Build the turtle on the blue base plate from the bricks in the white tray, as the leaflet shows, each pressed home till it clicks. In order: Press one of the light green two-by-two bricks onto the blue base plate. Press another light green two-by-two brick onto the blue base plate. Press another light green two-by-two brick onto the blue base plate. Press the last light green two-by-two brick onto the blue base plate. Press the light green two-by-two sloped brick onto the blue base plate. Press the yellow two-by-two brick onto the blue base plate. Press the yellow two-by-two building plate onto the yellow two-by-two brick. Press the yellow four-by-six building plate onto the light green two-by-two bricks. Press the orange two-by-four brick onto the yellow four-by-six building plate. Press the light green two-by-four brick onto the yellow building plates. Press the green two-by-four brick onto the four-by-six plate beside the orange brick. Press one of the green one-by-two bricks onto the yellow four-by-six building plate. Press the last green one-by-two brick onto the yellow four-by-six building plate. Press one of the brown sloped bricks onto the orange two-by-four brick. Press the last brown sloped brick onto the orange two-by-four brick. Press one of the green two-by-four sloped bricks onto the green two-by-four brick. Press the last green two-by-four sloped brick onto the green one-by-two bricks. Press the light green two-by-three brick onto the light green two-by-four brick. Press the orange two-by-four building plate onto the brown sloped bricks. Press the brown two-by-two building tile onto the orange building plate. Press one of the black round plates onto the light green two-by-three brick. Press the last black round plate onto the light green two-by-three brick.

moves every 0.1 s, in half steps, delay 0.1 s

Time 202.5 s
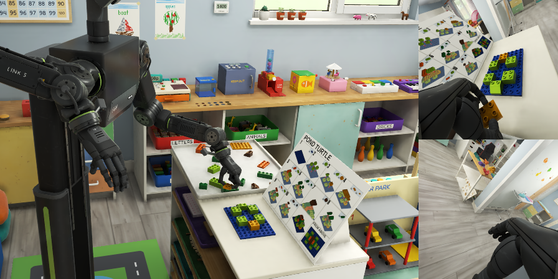C523 R448617473499600500580500440081t513490603i518589604m503590605r489590602l476588586e357555498 L528709628491599487419501559016t515481591i514442592m505462552r491464547l482465543e446655680

L542498390500546500500t499489495
L542496390500546500500
L544496391497548499500
L547496392497546499500
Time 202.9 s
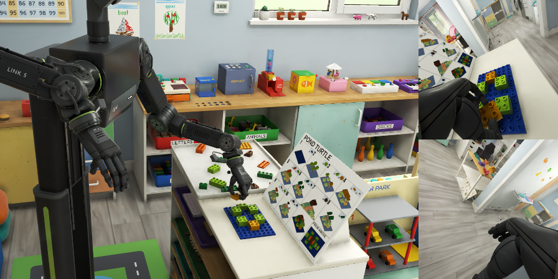C523 R448617473499600500580500440081t513490603i518589604m503590605r489590602l476588586e357555498 L535708610488599490438500578016t514481591i514442592m505462552r491464547l482465543e461656670

L548498394499546498500
L549502398500544500500
L547508408500542500500
L537520427499534498500
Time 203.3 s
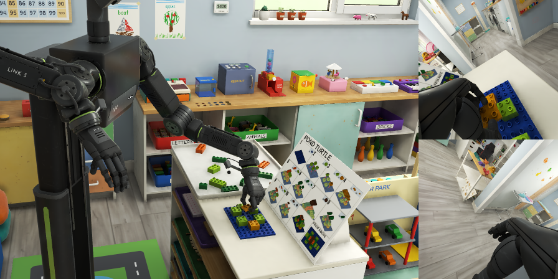C523 R448617473499600500580500440081t513490603i518589604m503590605r489590602l476588586e357555498 L543709592485599493461501592016t514481591i514442592m505462552r491464547l482465543e477653654

L525528451499526498500
L514526475
hold
hold
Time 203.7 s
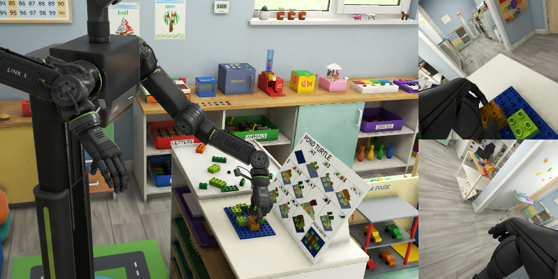C523 R448617473499600500580501440081t513490603i518589604m503590605r489590602l476588586e357555498 L547712583484599495474501597016t514481591i514442592m505462552r491464547l482465543e488645639

L499502503
hold
hold
hold
L498506501
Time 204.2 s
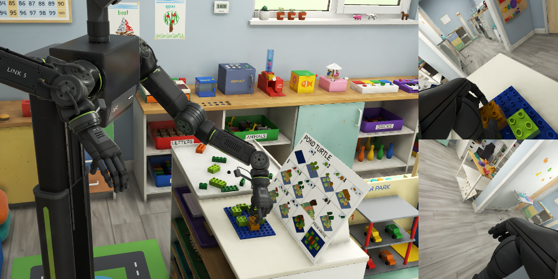C523 R448617473499600500580501440081t513490603i518589604m503590605r489590602l476588586e357555498 L547713583485599495475501597016t514481591i514442592m505462552r491464547l482465543e488645638

L498508501500498500500
L498510501
hold
L498508501499498498500
